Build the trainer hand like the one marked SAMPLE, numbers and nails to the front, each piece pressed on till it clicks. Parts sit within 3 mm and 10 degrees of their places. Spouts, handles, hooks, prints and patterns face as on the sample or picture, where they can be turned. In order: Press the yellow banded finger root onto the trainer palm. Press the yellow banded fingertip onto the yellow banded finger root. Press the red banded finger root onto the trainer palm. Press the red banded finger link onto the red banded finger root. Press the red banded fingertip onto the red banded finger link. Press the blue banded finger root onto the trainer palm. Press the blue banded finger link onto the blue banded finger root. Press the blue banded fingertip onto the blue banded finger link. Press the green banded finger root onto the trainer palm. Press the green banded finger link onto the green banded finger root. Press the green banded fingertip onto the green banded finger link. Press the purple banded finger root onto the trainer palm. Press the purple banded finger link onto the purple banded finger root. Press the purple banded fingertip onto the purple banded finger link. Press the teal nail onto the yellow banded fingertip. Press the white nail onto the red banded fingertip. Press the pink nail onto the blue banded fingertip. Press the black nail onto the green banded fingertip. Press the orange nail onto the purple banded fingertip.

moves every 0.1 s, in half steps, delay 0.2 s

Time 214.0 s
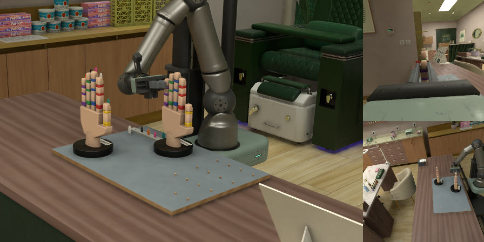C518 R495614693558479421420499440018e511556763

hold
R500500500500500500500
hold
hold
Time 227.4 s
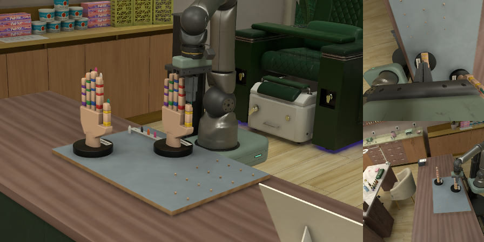C518 R511622673499600501419500441001e537552758

R500528500
R500532500501500498500
R500530500
R500528500
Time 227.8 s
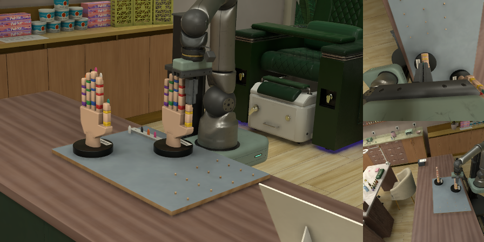C518 R511623673499600500419499441002e537552758

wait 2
R500516500501500498500
R500504500500500500510
R500502500500500500506
hold
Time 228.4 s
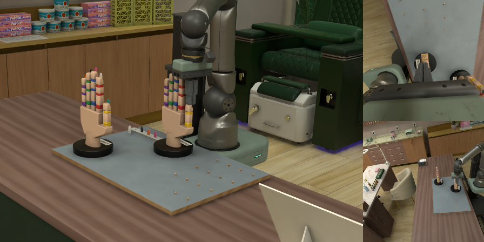C518 R511624673499600500419499441001e537552758

R500496500500500500500
R502488501500500500507
R500480500
R500478500
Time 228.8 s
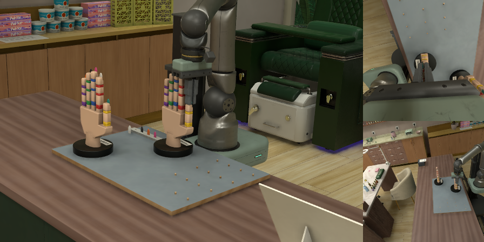C518 R511623673498600500419498441005e537552759

R500486500
hold
hold
hold
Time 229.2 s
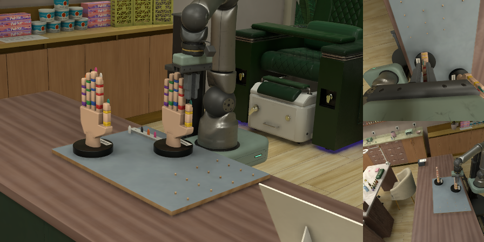C518 R511619673499600500419499441012e538552759

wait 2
R500478500500498500500
R499454502500496500500
R495432506500494500500
R489418512500492500500
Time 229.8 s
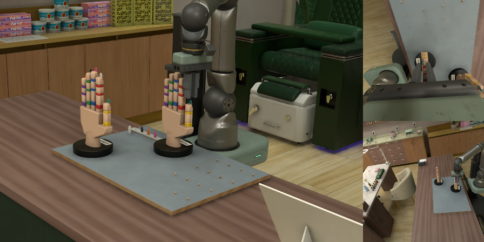C518 R511617673499600500419499441012e538552759

R475420526500490500500
R460436543501490498500
R445468559501490498500e529500515
R438500568500490500500
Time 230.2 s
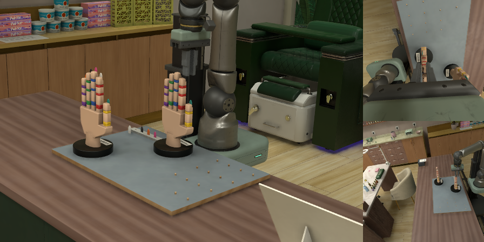C518 R508601676499600499423498436012e539552761

R436522572502490501500
R436536567502490501500
R438546566500490500500
R442550564500490500500
